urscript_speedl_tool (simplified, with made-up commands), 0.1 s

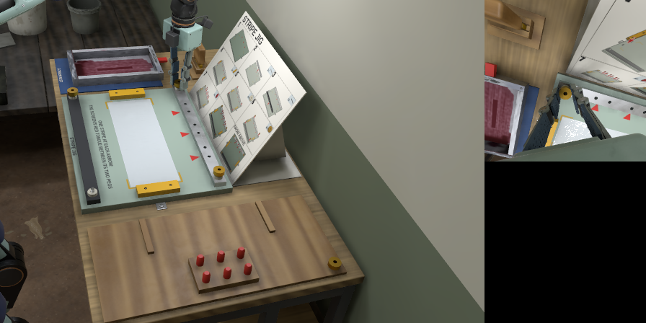R -81 882 1428, -1 100 0, 78 1 -62, 26. Base. Camera 943, 7 63 77, 99 -12 0

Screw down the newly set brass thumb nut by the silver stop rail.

speedl(in_tool([0.000, 0.000, 0.000, 0.00, 0.00, 0.00]), a=5)
rq_move(183)
set_base([0.000, 0.000, 0.00])
